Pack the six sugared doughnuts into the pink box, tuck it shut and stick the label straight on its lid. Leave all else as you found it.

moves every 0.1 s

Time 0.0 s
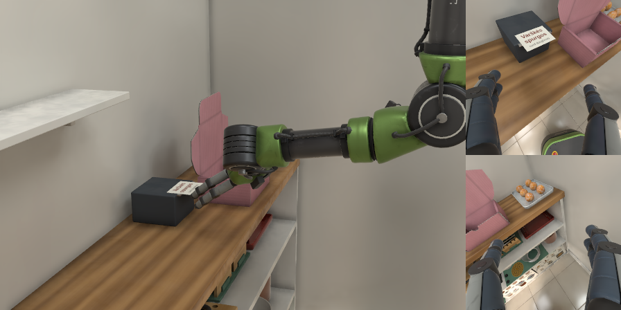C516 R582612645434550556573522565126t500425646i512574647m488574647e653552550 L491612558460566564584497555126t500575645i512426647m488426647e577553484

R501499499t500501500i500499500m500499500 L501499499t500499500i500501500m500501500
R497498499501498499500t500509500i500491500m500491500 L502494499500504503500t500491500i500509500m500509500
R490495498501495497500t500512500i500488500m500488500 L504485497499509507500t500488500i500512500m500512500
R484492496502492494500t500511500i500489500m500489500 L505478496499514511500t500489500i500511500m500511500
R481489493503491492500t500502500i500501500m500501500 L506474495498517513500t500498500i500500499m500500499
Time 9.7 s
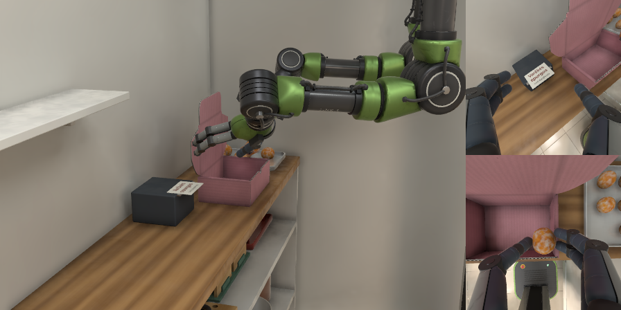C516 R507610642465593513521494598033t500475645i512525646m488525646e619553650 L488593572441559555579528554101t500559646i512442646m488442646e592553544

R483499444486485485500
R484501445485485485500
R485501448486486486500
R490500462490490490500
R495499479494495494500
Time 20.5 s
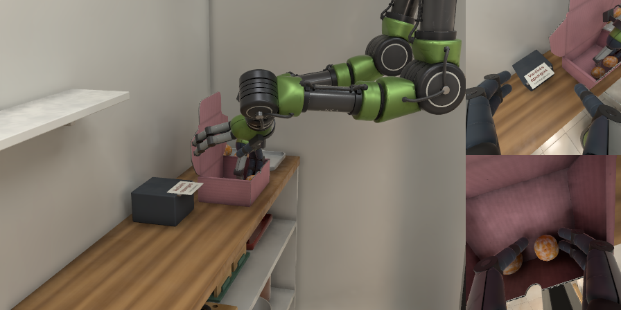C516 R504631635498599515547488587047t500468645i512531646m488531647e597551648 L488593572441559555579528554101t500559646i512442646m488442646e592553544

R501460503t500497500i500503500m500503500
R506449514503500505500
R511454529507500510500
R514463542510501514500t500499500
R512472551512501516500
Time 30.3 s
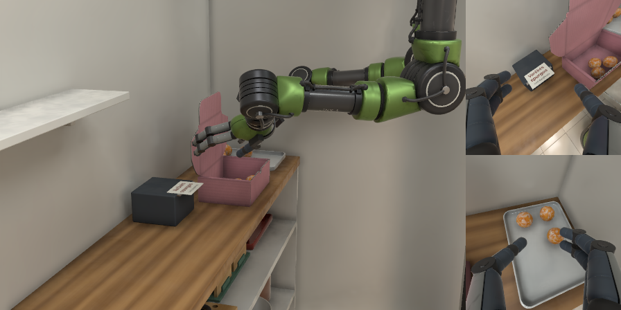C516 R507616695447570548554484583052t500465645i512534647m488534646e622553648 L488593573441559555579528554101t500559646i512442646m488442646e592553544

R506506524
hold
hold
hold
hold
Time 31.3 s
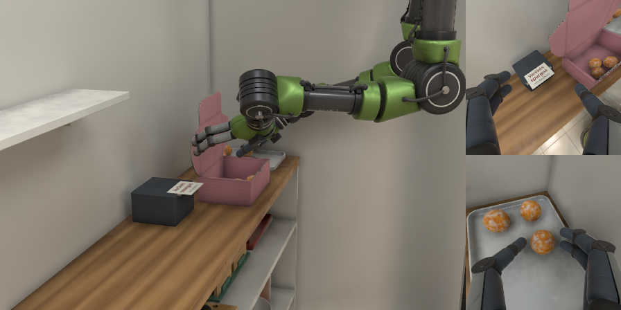C516 R506629707447567553560484579052t500465645i512534647m488534646e615553652 L488593573441559555579528554101t500559646i512442646m488442646e592553544

hold
R501502500
Rt500504500i500496500m500496500
Rt500512500i500488500m500488500
hold
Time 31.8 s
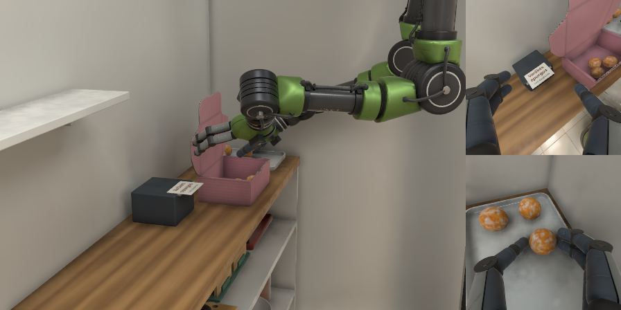C516 R506631707447567553560484579040t500471645i512528647m488528647e614553653 L488593572441559555579528554101t500559646i512442646m488442646e592553544

Rt500501500i500498500m500499500
Rt500501500i500498500m500498500
Rt500502500i500498500m500498500
hold
hold
hold
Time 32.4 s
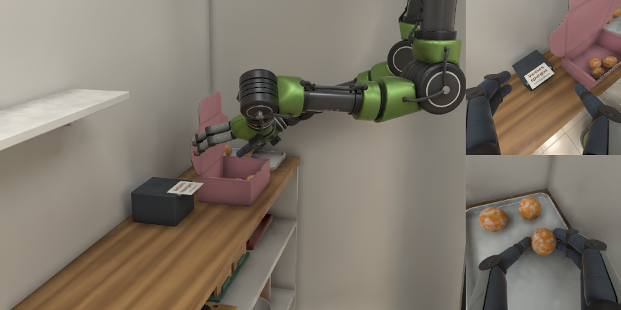C516 R506631707447567553560484579032t500475645i512524647m488524647e613553653 L488593573441559555579528554101t500559646i512442646m488442646e592553544

hold
R502482498t500502500m500498500
R503465494500499500500
R502458478499493499500i500498499
R499462461497486499500m500498499
R496470446496481498500
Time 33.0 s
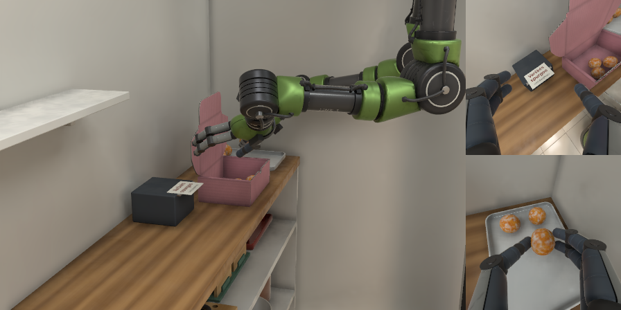C516 R506620701445568549554485583030t500476646i512523646m488523647e619553650 L488593573441559555579528554101t500559646i512442646m488442646e592553544

R493475440496478499500
R492480436496477498500
R491483435496476498500
R491486435496476498500
R490488434496476498500
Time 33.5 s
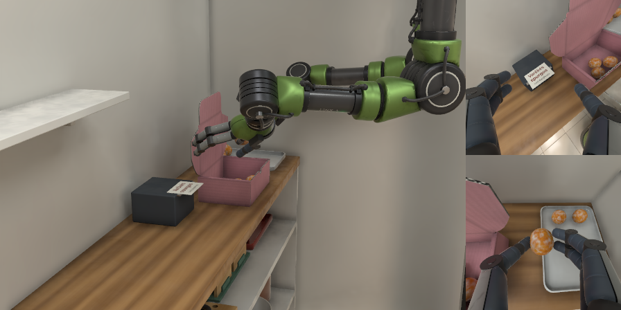C516 R502612675435571526525488596030t500476646i512522646m488523646e623553649 L488593573441559555579528554101t500559646i512442646m488442646e592553544

R489490434496477498500
R488493433496477498500
R488495433497477498500
R487497433497477497500
R486500433497478497500
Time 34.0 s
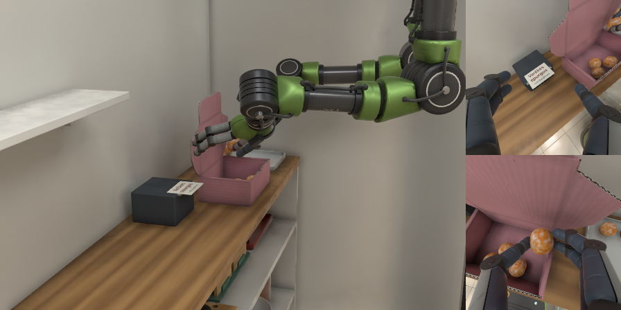C516 R497609647433574501493492599030t500476646i512522646m488523646e618553650 L488593573441559555579528554101t500559646i512442646m488442646e592553544

R485501434497479497500
R484503434498479497500
R485503438499480497500
R489502455499486498500
R495501475
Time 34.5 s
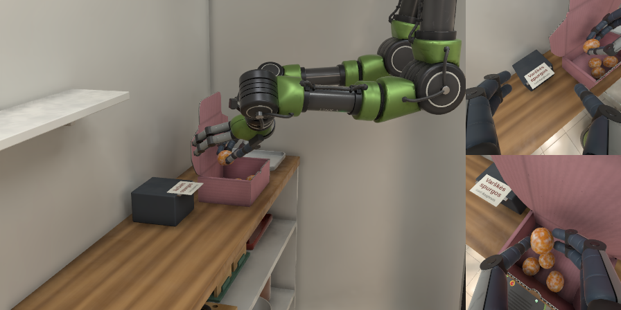C516 R491611621439577482466495594030t500476646i512522646m488523646e604552649 L488593572441559555579528554101t500559646i512442646m488442646e592553544

hold
hold
hold
R501499501
hold
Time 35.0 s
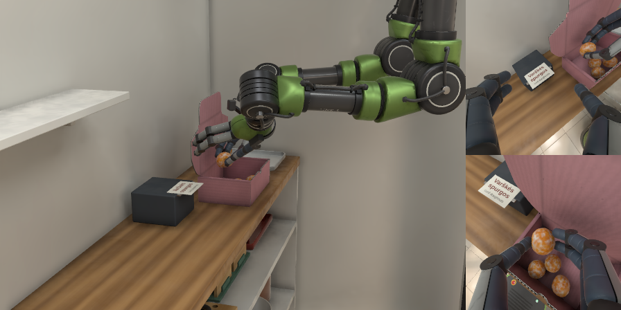C516 R490611619439577480464496593030t500476646i512522646m488523646e603552649 L488593572441559555579528554101t500559646i512442646m488442646e592553544

hold
R500499501
hold
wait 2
R502516501
R502533500
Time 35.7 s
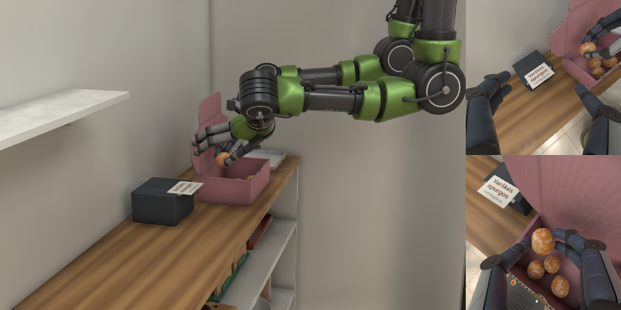C516 R490612619439577480464496593030t500476646i512522646m488523646e602552649 L488593572441559555579528554101t500559646i512442646m488442646e592553544

R502546500
R502547500
R502539500
R502530500i500499500
R502518500t500499499i500502500m500501500
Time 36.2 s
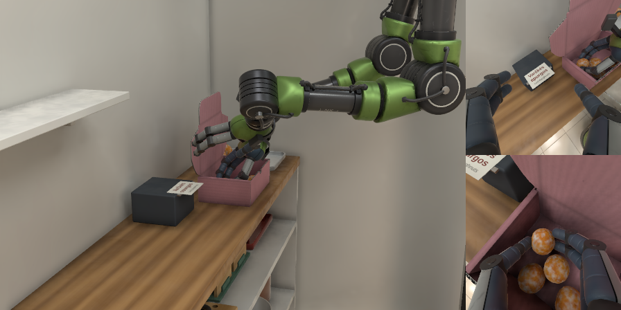C516 R490629619439577480464496593030t500476646i512522646m488523646e597551649 L488593572441559555579528554101t500559646i512442646m488442646e592553544

Rt500495500i500506501m500506501
Rt500492500i500509500m500508500
Rm500508500
Ri500505500m500505500
hold
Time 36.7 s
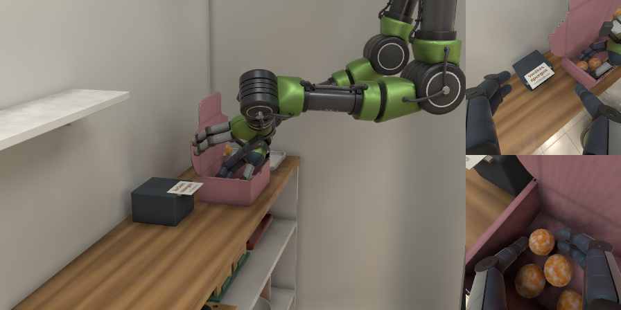C516 R490631619439577480464496593044t500469645i512530646m488530646e596550649 L488593572441559555579528554101t500559646i512442646m488442646e592553544

hold
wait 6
R501478500
R503458502t500497500i500503500m500503500
R510450515502504502500
R519456531503507504500
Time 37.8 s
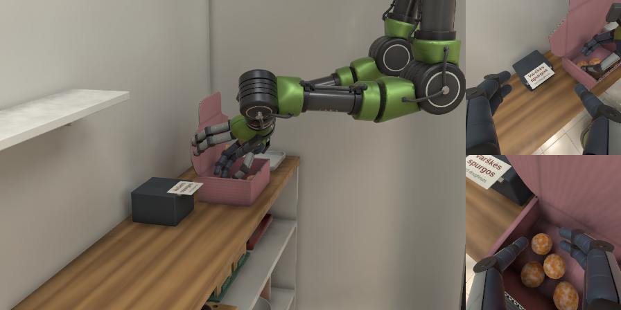C516 R491621620439577481465495593050t500466645i512533647m488533647e601552649 L488593572441559555579528554101t500559646i512442646m488442646e592553544

R526466545505511506500m500501500
R528473553505514507500
R526479557506516507500
R523483560505517507500
R518487562505519507500
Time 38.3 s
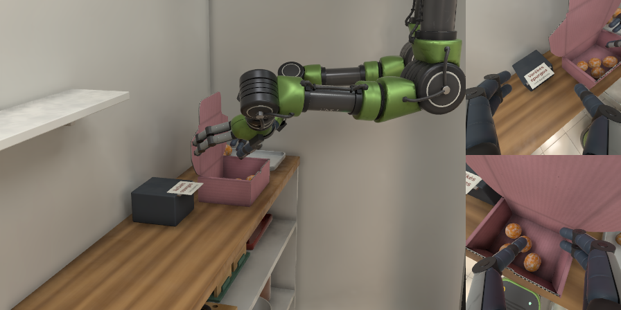C516 R501610641431572498483487598052t500465645i512534647m488534647e621553649 L488593573441559555579528554101t500559646i512442646m488442646e592553544

R513492563505520507500
R507497563506522507500
R501502562505522507500
R494506560504523507500
R489511558504523506500
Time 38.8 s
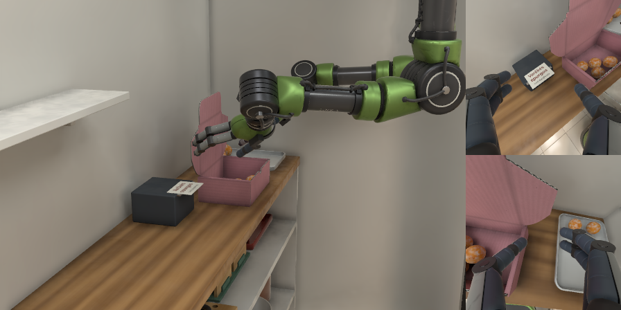C516 R503609667427565523514480597052t500465645i512534647m488534647e627553647 L488593572441559555579528554101t500559646i512442646m488442646e592553544

R482515555503523506500
R476518553503523506500
R470521551503523505500
R467521547502522505500
R475515533502516503500
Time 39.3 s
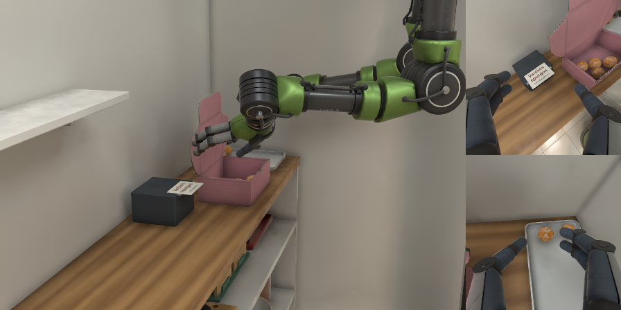C516 R495615688433558546542479588052t500465645i512534647m488534647e615553651 L488593573441559555579528554101t500559646i512442646m488442646e592553544

R487508518501509502500
hold
R500500501
hold
hold
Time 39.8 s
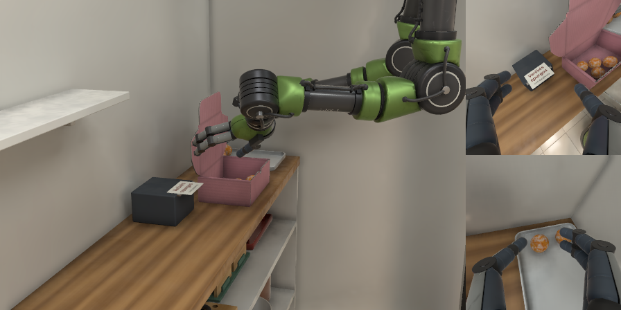C516 R490618695437556554552479583052t500465645i512534647m488534647e611553653 L488593572441559555579528554101t500559646i512442646m488442646e592553544

R494518503
R489535506
R488540508
R492532507
R497518504
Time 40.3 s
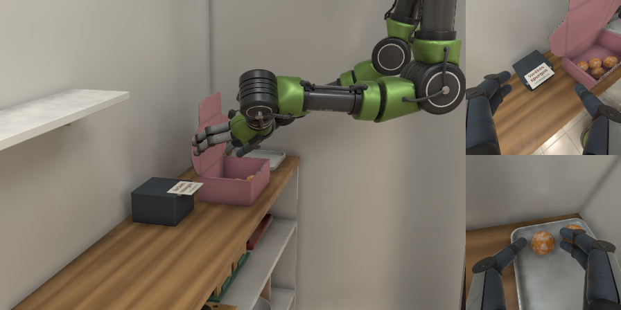C516 R486629697437556554552479583052t500465645i512534647m488534647e601551656 L487593573441559555579528554101t500559646i512442646m488442646e592553544

hold
R501502500
Rt500504500i500496500m500496500
Rt500512500i500488500m500488500
Rt500502500i500499500m500499500
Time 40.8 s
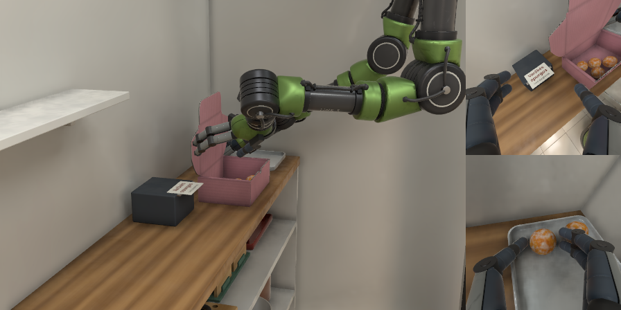C516 R486631697437556554552479583049t500467645i512532647m488532647e599551657 L488593572441559555579528554101t500559646i512442646m488442646e592553544

Rt500502500i500498500m500498500
Rt500502500i500498500m500498500
hold
hold
hold
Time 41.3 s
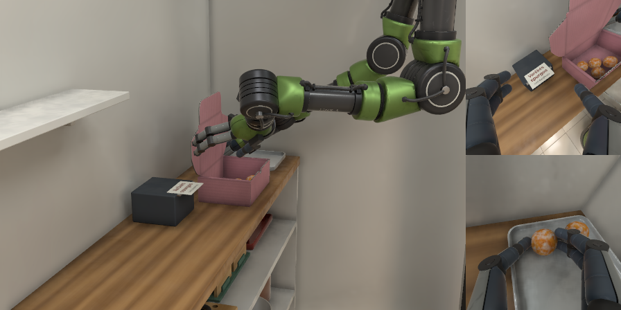C516 R486632697437556554552479583036t500473646i512526647m488526647e599551657 L488593573441559555579528554101t500559646i512442646m488442646e592553544

Rt500502500i500498500m500498500
R501499500
Rm500498500
Rt500502499m500497499
Ri500498499
Ri500498500
hold
R502490499t500501500
R503473497
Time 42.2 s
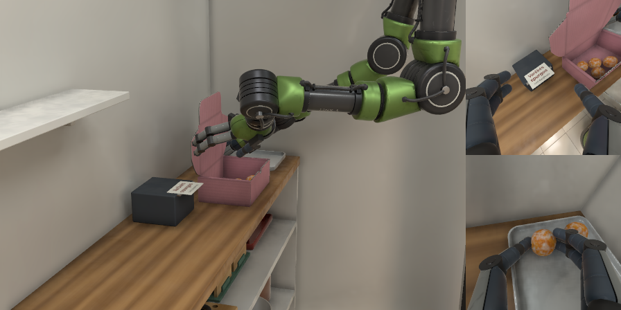C516 R486630697437556554552479583031t500476645i512523647m488524646e600551657 L488593573441559555579528554101t500559646i512442646m488442646e592553544

R511461489499500499500
R524460476498500496500
R534465463497500493500
R538469454496501491500
R535472448495502490500
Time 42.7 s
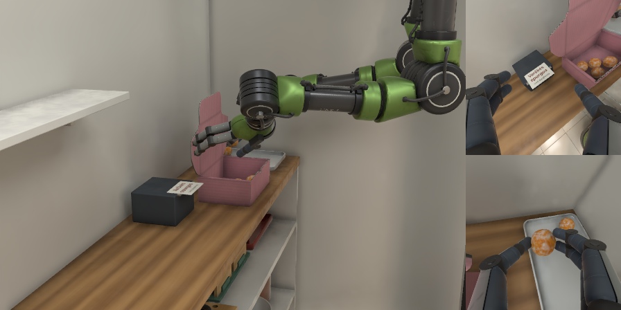C516 R495617687441562552551479584031t500476645i512523647m488524646e616553651 L488593573441559555579528554101t500559646i512442646m488442646e592553544

R530475444494504490500
R521479440492507490500
R513483437491510490500
R504488434489514491500
R496494433488516492500
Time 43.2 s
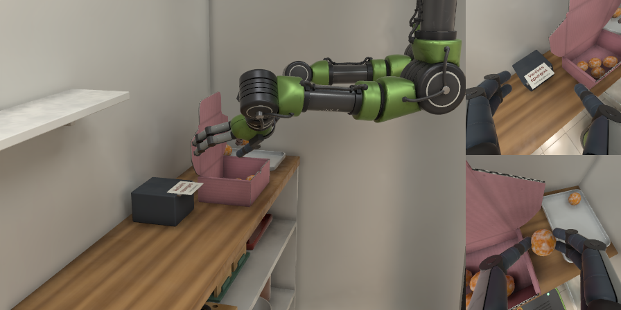C516 R503609659458576549558480579031t500476645i512523647m488524646e623553650 L488593573441559555579528554101t500559646i512442646m488442646e592553544

R489499435488519494500
R485505438488520495500
R486506450490517496500
R491505468493511498500
hold
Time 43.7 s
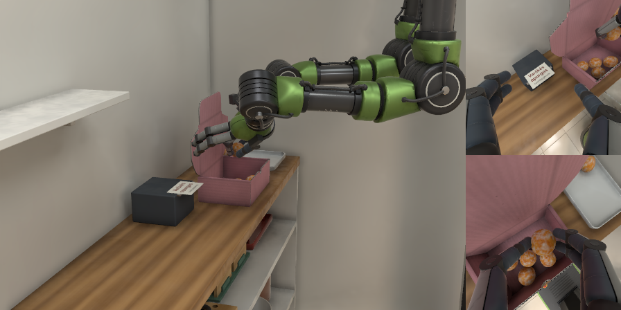C516 R498611639474585547573486566031t500476645i512523647m488524646e609553647 L487593572441559555579528554101t500559646i512442646m488442646e592553544

hold
hold
hold
hold
hold
hold
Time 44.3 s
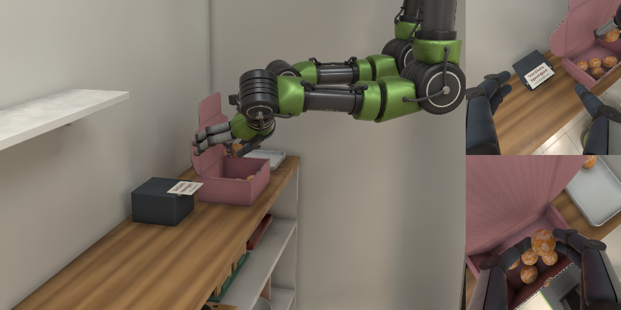C516 R498611638474585546574487566031t500476645i512523647m488524646e609553647 L488593572441559555579528554101t500559646i512442646m488442646e592553544

R501500501
hold
hold
R501516501
R500532501
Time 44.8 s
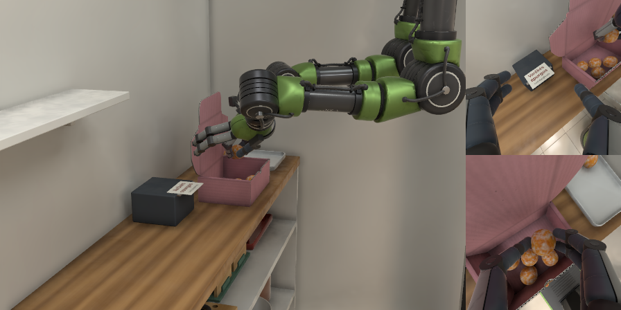C516 R498613638474585546574487566031t500476645i512523647m488524646e608553647 L488593572441559555579528554101t500559646i512442646m488442646e592553544

R500545502
R500546501
R501540501500499500500
R501530500m500499500
R502518500t500499500i500502500m500501500
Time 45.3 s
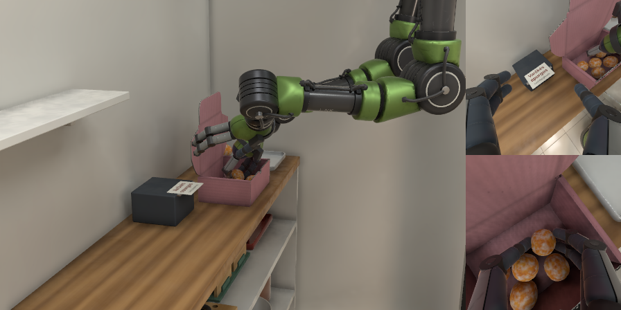C516 R497630639474585546573486566031t500476645i512523647m488524646e604552645 L488593572441559555579528554101t500559646i512442646m488442646e592553544

R501508500500500500500t500495501i500506500m500505501
Rt500492501i500508500m500508501
Rt500493500i500507500m500507500
hold
hold
hold
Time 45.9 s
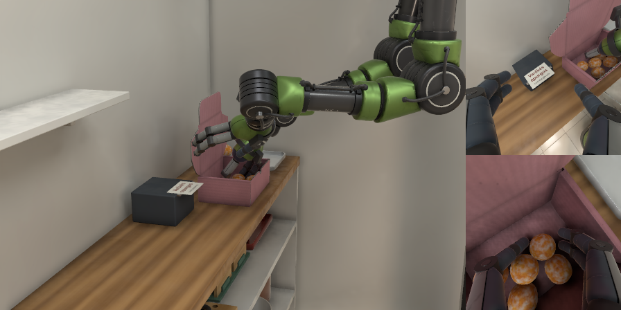C516 R497631639474585546573486566047t500468645i512531647m488531646e603552645 L488593572441559555579528554101t500559646i512442646m488442646e592553544

hold
hold
R501478500
R502457503t500497500i500503500m500502500
R502445516503497500500
R504448532507494500500m500502500
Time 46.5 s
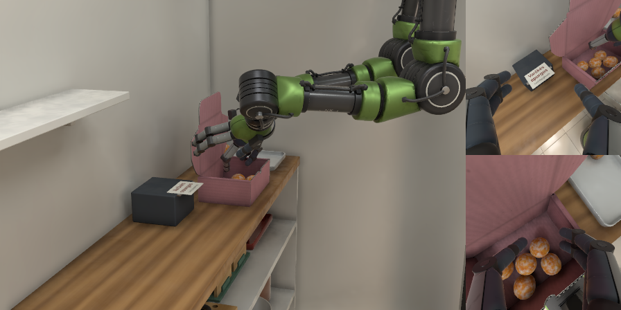C516 R497619641473584547572485567051t500465645i512533647m488533646e607553646 L488593572441559555579528554101t500559646i512442646m488442646e592553544

R506457546510491501500
R509465555511491502500
R511475561511491503500
R512484565510491504500
R511495566509492505500
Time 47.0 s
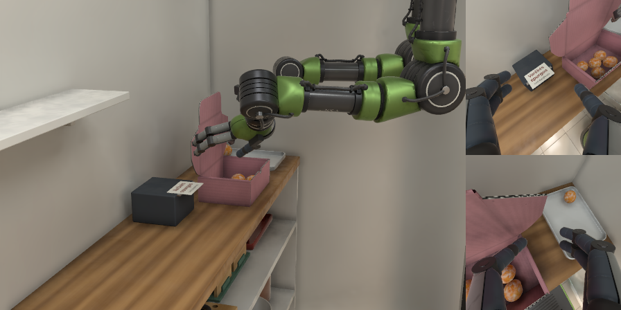C516 R501607665464576554564478574052t500465645i512534647m488533646e617553649 L488593572441559555579528554101t500559646i512442646m488442646e592553544

R509503567508493506500
R504510567506494507500
R499514566505495508500
R492518565503496509500
R487520563502497509500
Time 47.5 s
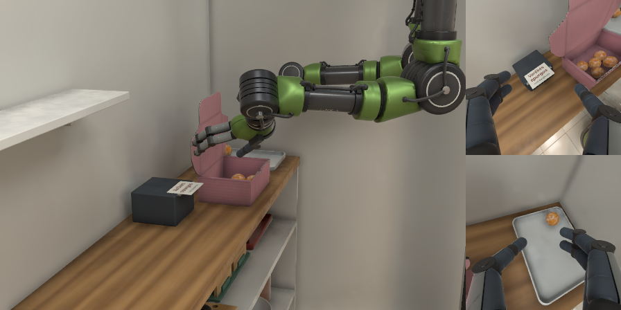C516 R501611689453569555560479577052t500465645i512534647m488533646e620553650 L488593572441559555579528554101t500559646i512442646m488442646e592553544

R481521562501497509500
R478520557501498508500
R483513541501499506500
R491506522
R498501507
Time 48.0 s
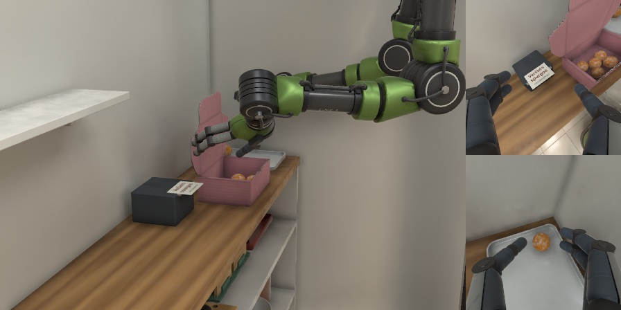C516 R493618710445563554560484579052t500465645i512534647m488533646e608552656 L487593573441559555579528554101t500559646i512442646m488442646e592553544

hold
hold
hold
hold
hold
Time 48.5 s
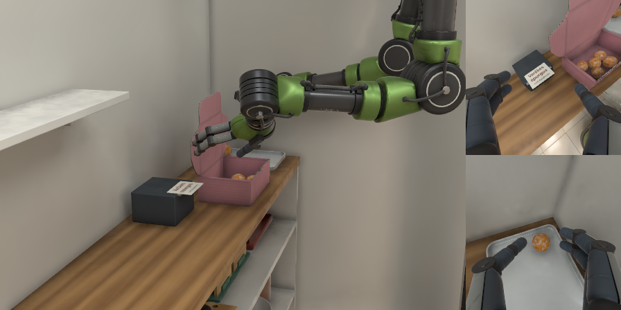C516 R493618710445563555560484579052t500465645i512534647m488533646e608552656 L488593572441559555579528554101t500559646i512442646m488442646e592553544

R500500499
hold
hold
R501499499
hold
hold
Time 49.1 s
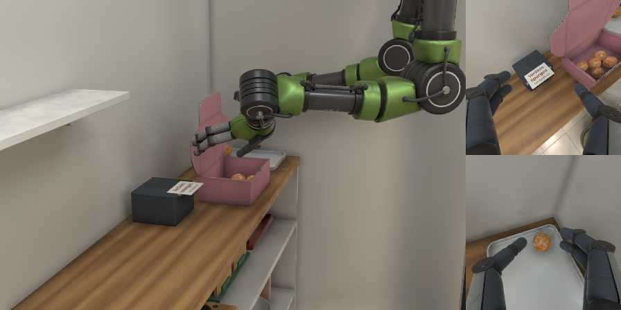C516 R493618710445563555560484579052t500465645i512534647m488533646e608552656 L488593573441559555579528554101t500559646i512442646m488442646e592553544

R496518503
R493535505
R492540507
R494532506
R497519504
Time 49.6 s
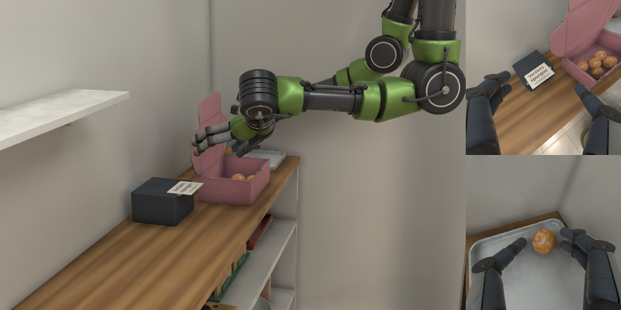C516 R490630712445563555560484579052t500465645i512534647m488533646e600551660 L488593573441559555579528554101t500559646i512442646m488442646e592553544

hold
hold
Rt500504500i500496500m500496500
Rt500512500i500488500m500488500
hold
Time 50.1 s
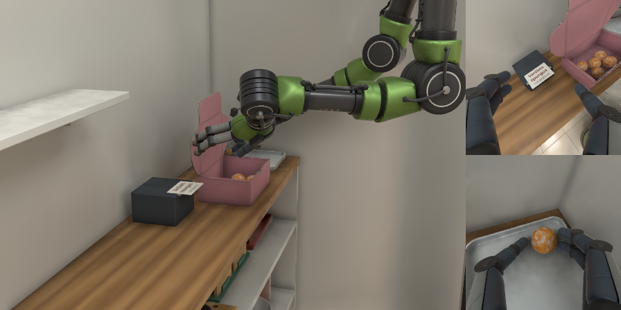C516 R490631712445563555560484579045t500468645i512531647m488530646e598550661 L488593572441559555579528554101t500559646i512442646m488442646e592553544

Rt500502500i500498500m500499500
Rt500502500i500497500m500498500
Rt500502500
Rm500497500
hold
Ri500498499
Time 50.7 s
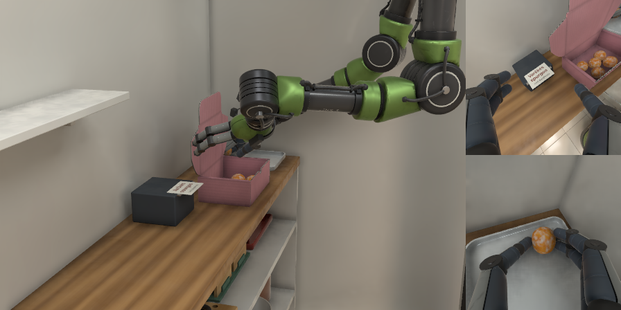C516 R490631712445563555560484579031t500475646i512523646m488523646e598550661 L488593573441559555579528554101t500559646i512442646m488442646e592553544

Ri500498499m500498499
Rt500502499
Rm500498500
hold
Rt500501500
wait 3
R503480498
R506463494500499500500
R513457478500494500500
R521462460500489500500
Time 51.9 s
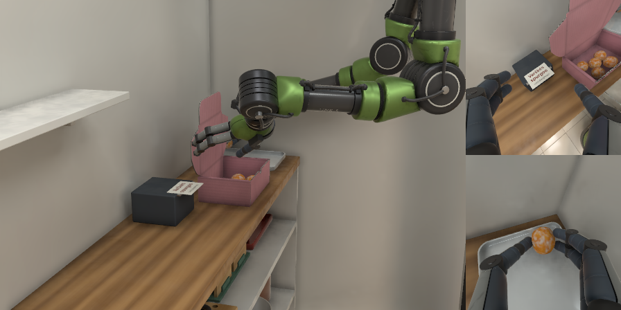C516 R491625711445563554559484579030t500476645i512523646m488523647e604552658 L488593573441559555579528554101t500559646i512442646m488442646e592553544

R524471446500486500500
R524475439500485499500
R519479436499485498500
R515481434498486498500
R510484432497488497500
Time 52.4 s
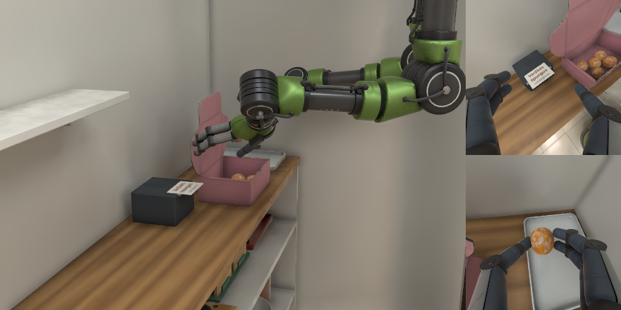C516 R499613685436565541541484590030t500476645i512523646m488523647e621553649 L488593572441559555579528554101t500559646i512442646m488442646e592553544

R506487431496490496500
R500490430494492495500
R495493431493494494500
R489496431491496493500
R484498432490498493500
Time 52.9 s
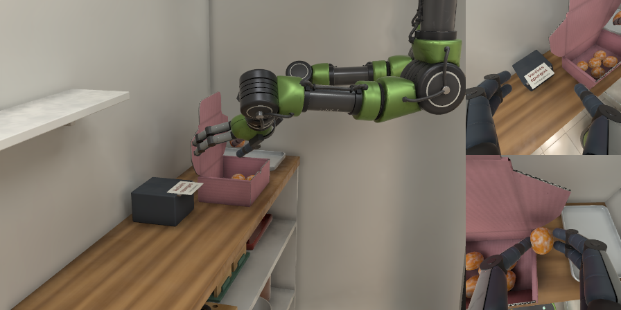C516 R499609656437572529530488595030t500476645i512523646m488523647e624553649 L488593572441559555579528554101t500559646i512442646m488442646e592553544

R478502433489501491500
R476504438488502491500
R481503455491502493500
hold
hold
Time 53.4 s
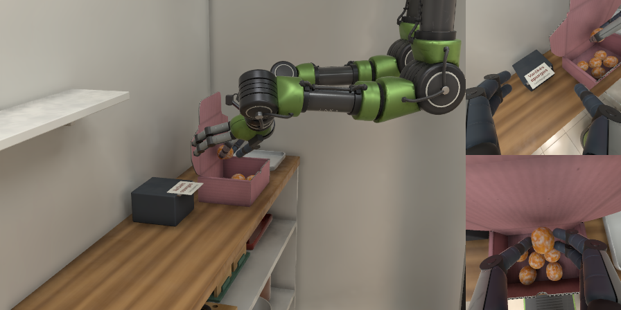C516 R491611634446582520531497595030t500476645i512523646m488523647e612553649 L487593572441559555579528554101t500559646i512442646m488442646e592553544

hold
R502499500
hold
R499509501
R496525502
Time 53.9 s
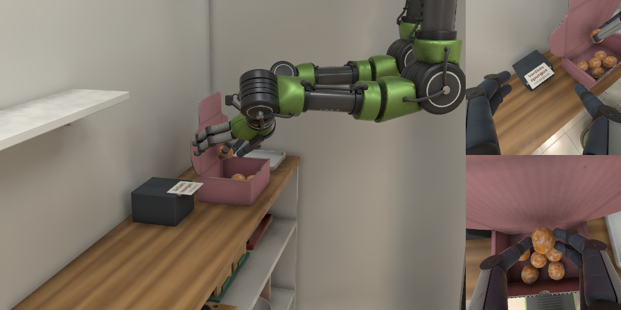C516 R491610634446582519531498595030t500476645i512523646m488523647e612553649 L488593572441559555579528554101t500559646i512442646m488442646e592553544

R494539502
R494546503
R496543502
R499536502
R501524501
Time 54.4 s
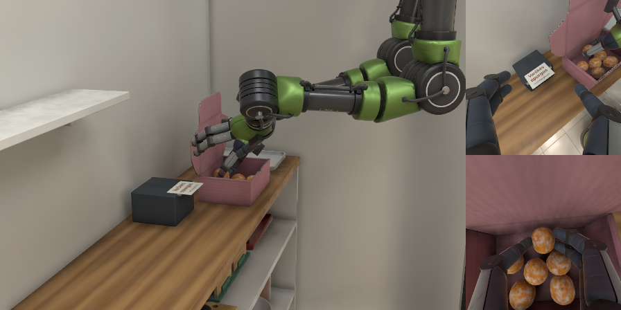C516 R488626635446582520531498595030t500476645i512523646m488523647e605552648 L488593572441559555579528554101t500559646i512442646m488442646e592553544

R501513500t500497500i500503500m500503500
Rt500493500i500507500m500507500
R501501500t500492500i500508500m500508500
Rm500507500
Rm500505499
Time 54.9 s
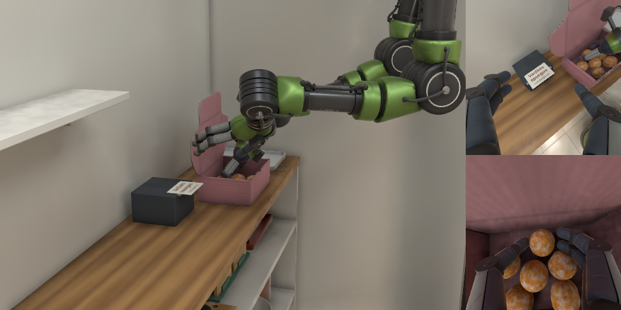C516 R488631635446582520531498595045t500469645i512530646m488530647e604552648 L488593572441559555579528554101t500559646i512442646m488442646e592553544

Rm500504499
Rm500502500
Rm500499500
hold
Rm500498500
